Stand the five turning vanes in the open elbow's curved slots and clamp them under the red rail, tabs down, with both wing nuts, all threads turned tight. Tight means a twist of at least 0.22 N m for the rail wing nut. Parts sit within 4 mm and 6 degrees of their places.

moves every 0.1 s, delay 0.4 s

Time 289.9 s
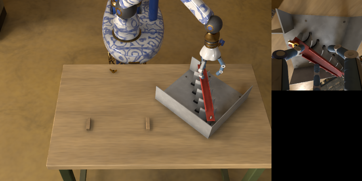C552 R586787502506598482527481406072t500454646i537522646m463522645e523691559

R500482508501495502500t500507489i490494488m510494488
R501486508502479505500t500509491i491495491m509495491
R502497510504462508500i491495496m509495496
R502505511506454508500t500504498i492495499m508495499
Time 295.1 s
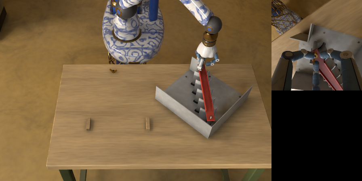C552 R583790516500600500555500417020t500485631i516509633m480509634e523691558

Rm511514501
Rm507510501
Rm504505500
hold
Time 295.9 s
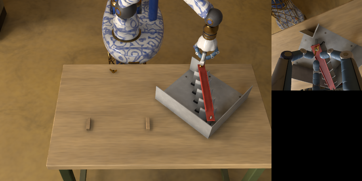C552 R581781516500600500565500424019t500482632i516509633m484508633e519689560

B500526499
B499533499
B499539499
B499543498
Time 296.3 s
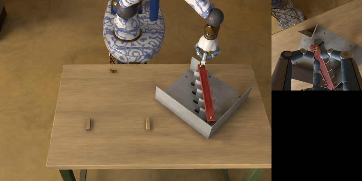C552 R584781516500600500565500424019t500482632i516509633m484509633e521689560

R500500500 B500544498
B500544499
B500542499
B499539498
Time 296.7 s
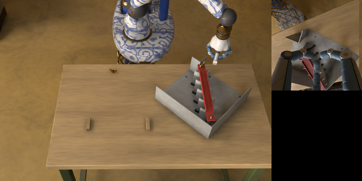C552 R598781516500600500564500423019t500482632i516509633m484509633e534689561

B499533499
B500526499
B500518499
B500509500
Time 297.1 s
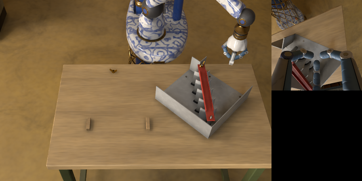C552 R617781516500600500564500423019t500482632i516509633m484509633e553689561

hold
hold
hold
hold
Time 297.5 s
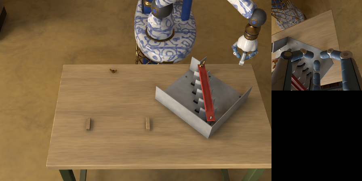C552 R626781516500600500564500423019t500482632i516509633m484509633e565689561

R490494497500502500500t500496500i503502500m497502500
R477488492500504500500t500494500i505503500m495503500
R461490487500506500500
R449496484500508500500
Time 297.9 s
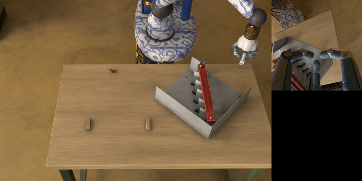C552 R627781516500600500564500423019t500482632i516509633m484509633e565689561

R440501483500510500500
R437504484500511501500
R436507486500512501500
R436509489500512501500
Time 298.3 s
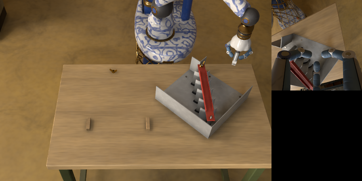C552 R614778512500600500558500419029t500477632i520511633m480511633e560686563

R436510492500511501500
R436510494500511501500
R436511496500511501500
R436512499500511501500
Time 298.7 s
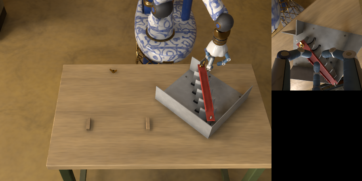C552 R587780506501600500544500410031t500477632i520512633m479512633e549682568

R436513502500511501500
R436514504500511501500
R436514506500512501500
R437514509500512501500
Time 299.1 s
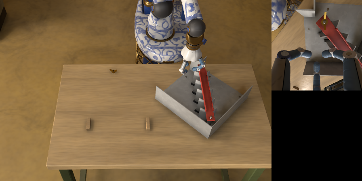C552 R563784504501600500530500405031t500477632i520512633m479512633e542680572

R437515512500511501500
R438516514500511501500
R439517516500511501500
R439517518500511501500
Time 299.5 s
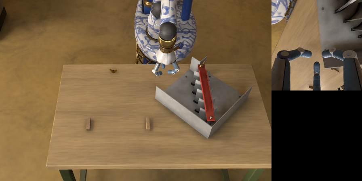C552 R532791507501600500511500401031t500477632i520512633m479512633e537680572

R440518521500510501500
R442519522500510501500
R446520523500510501500
R451520522500509501500
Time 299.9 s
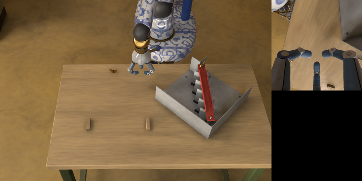C552 R505798514501600500495500400031t500477632i520512633m479512633e532681569

R464519517500506502500
R478516511500504501500
R490509505500502501500
hold
